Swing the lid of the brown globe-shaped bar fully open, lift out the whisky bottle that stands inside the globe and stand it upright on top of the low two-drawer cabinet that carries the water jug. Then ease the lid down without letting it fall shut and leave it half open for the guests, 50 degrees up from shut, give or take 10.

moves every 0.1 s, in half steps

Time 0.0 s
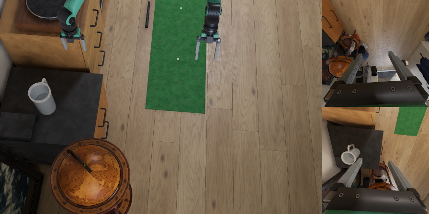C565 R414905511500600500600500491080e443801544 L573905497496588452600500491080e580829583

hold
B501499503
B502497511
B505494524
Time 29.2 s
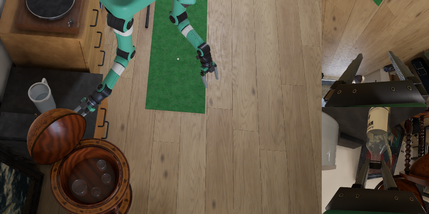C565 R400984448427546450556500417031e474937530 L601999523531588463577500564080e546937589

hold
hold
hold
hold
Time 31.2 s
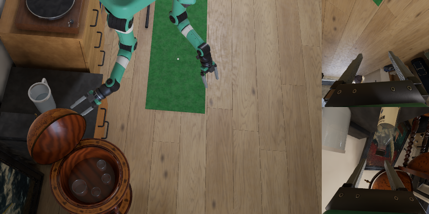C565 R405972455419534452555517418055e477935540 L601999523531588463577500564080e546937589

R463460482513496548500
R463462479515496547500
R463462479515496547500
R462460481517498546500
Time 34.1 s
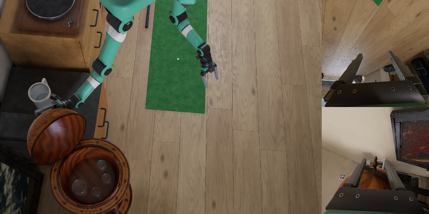C565 R367935432433454441478587457055e445930501 L601999523531588463577500564080e546937589

R500500500500500500460
R500498500500500500460
R500498500500500500472
hold
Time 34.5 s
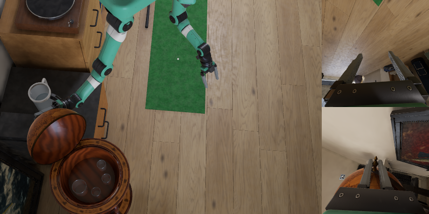C565 R367935432433454441478587457017e445930502 L601999523531588463577500564080e546937589

hold
R506488492506500505500
R516466482515500514500
R529444469525498524500
R539430459531496532500
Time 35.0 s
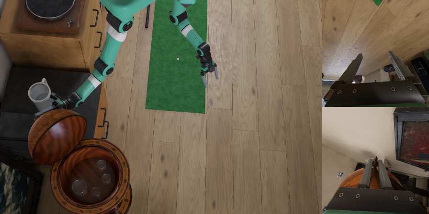C565 R369932431436454439473589462017e448931504 L601999523531588463577500564080e546937589

R548424451533496536500
R553426445535496537500
R558430441535496537500
R560436438535496537500
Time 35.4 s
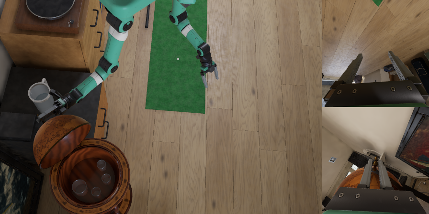C565 R376920423445457428457588479017e453934508 L601999523531588463577500564080e546937589

R562442436533494536500
R564450436533494536500
R560458438531496532500
R557466443530496530500
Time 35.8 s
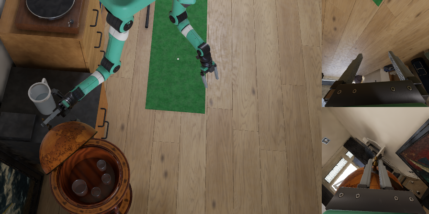C565 R386912413455462419442581494017e455934508 L601999523531588463577500564080e546937589

R552474449526496525500
R547480453523496523500
R543486457520496520500
R538488461519498517500
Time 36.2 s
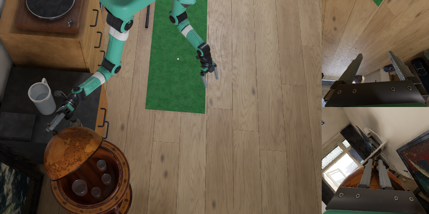C565 R393908406460468414432573505017e456934506 L601999523531588463577500564080e546937589

R530492470515498514500
R519496482
hold
hold
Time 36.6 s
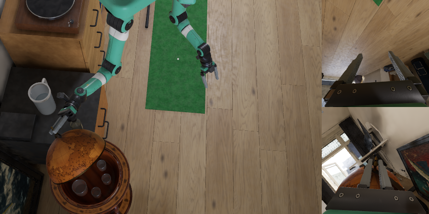C565 R397907402462472412427568509017e456934505 L601999523531588463577500564080e546937589

hold
R501500498500498500533
hold
hold
hold
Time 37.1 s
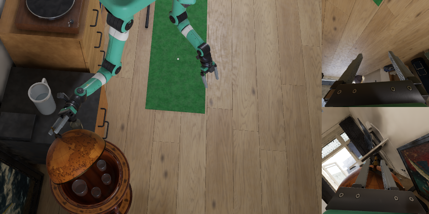C565 R397907402463472412427568509039e456934505 L601999523531588463577500564080e546937589

hold
hold
hold
R506504515
R515512537
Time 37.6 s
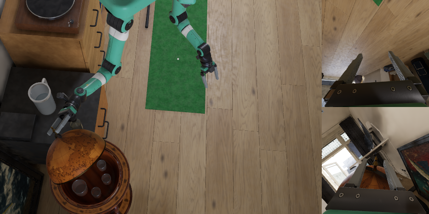C565 R397907402463472411427568508050e456934505 L601999523531588463577500564080e546937589

R528522569
R541532597
R550538619
R554540627
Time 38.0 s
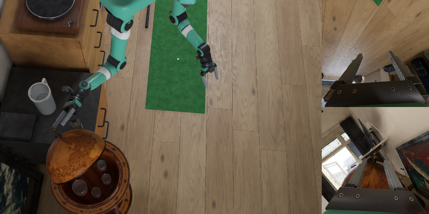C565 R402911414463472411427568509050e464937516 L601999523531588463577500564080e546937589

R544530607
R529516568
hold
R504500508
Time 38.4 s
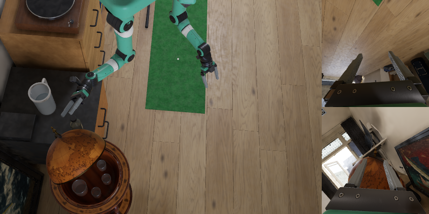C565 R408915428463472411427568509050e473937526 L601999523531588463577500564080e546937589

hold
hold
hold
hold
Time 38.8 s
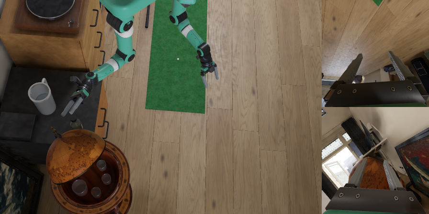C565 R408915428463472411427568509050e474937527 L601999523531588463577500564080e546937589

hold
hold
hold
hold
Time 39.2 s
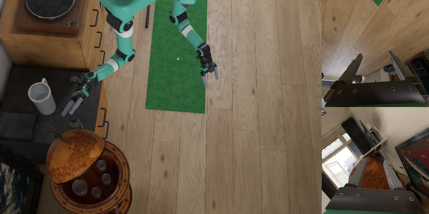C565 R408915428463472411427568509050e474937527 L601999523531588463577500564080e546937589

hold
hold
hold
hold
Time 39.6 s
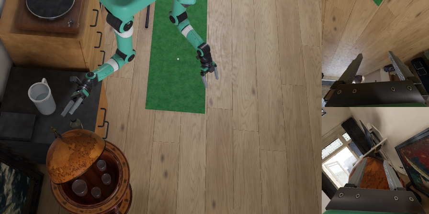C565 R408915428463472411427568509050e474937527 L601999523531588463577500564080e546937589

done
